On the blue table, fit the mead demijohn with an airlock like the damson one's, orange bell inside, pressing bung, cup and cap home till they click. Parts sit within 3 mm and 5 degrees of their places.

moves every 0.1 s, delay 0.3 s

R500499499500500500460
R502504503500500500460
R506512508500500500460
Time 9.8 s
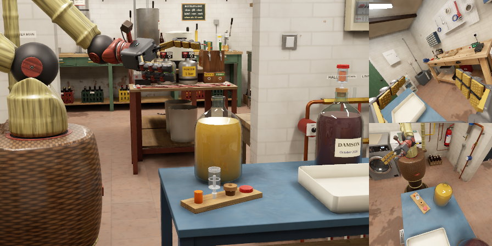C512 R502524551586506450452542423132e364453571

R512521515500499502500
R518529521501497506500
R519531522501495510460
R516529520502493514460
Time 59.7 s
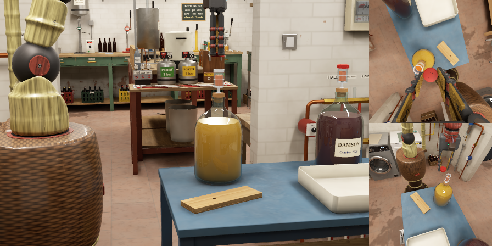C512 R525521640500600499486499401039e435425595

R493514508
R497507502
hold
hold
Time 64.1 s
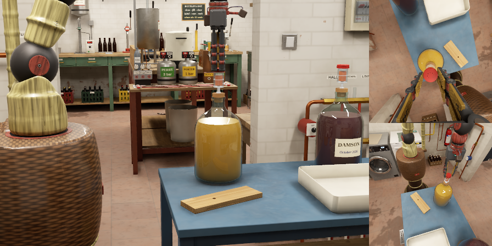C512 R528535649501600501487501401039e442430603

R499499498
R499498498
R499497498
hold
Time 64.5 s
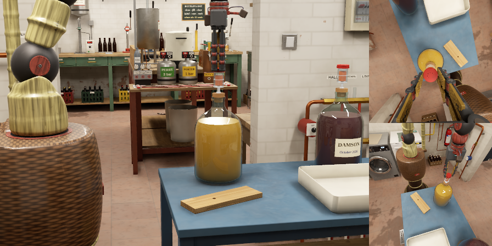C512 R528535649500600500487500401039e442430602

hold
R499498498500500500514
hold
hold
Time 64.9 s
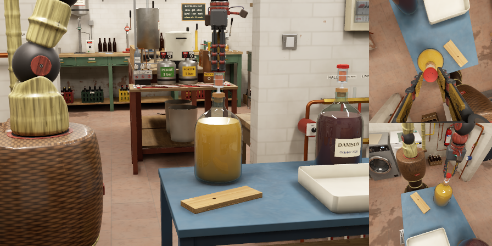C512 R528535649500600500487500401039e442429602

hold
hold
R499499499
hold
hold
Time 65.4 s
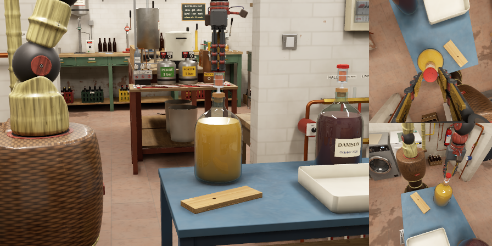C512 R528534649500600500487500401047e442429602

hold
R497487498500500500540
R495476499500500499540
R489471500499500494540
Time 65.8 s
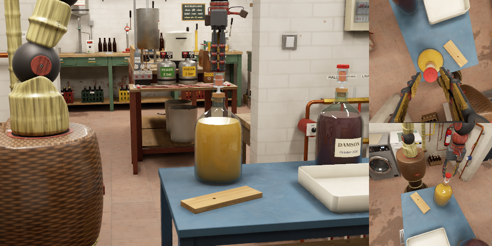C512 R528535649500600500487500401053e442429602

R482474501498500488540
R478481502498500484540
R478488501498500482540
R481494501498500481540
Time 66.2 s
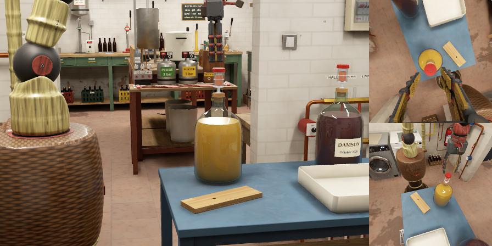C512 R525526649506600499487500401063e436427600

R483497501497500481540
R482498501497500482539
R481498501497500482500
R480498501498500481500
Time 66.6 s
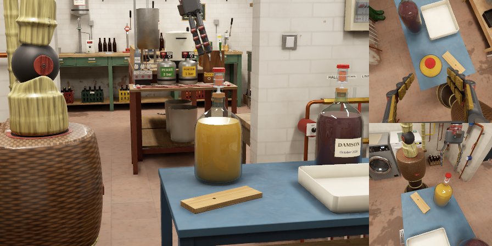C512 R516522650533594496487500401094e418420594

R479497501498499481500e484497492
R480497501498500484500e489498495
R482497501498500486500e493500498
R485499501499500490500e496501499
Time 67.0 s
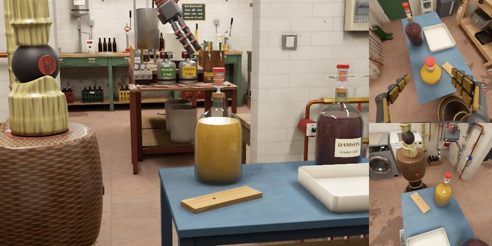C512 R508522651558581492487500401119e407419588

R488498501500500493500e498500500
R493498499
R497499498500500499500
hold
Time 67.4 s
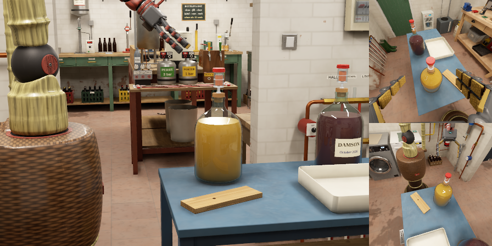C512 R501521652572568491488500401132e402418586

hold
hold
hold
hold
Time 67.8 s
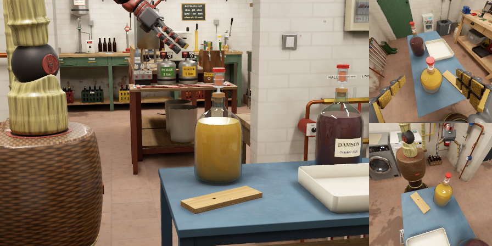C512 R500521652574567491488500401132e402418586

hold
hold
hold
hold
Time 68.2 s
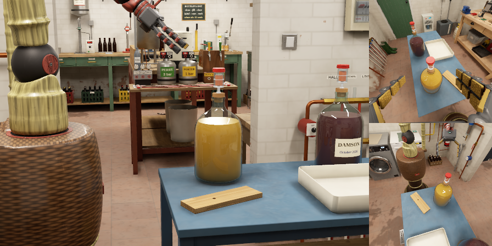C512 R500521652574567491488500401132e402418586

hold
hold
hold
hold
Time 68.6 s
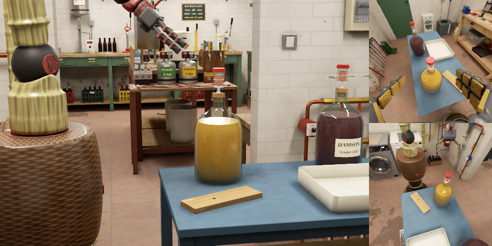C512 R500521652574567491488500401132e402418586

done
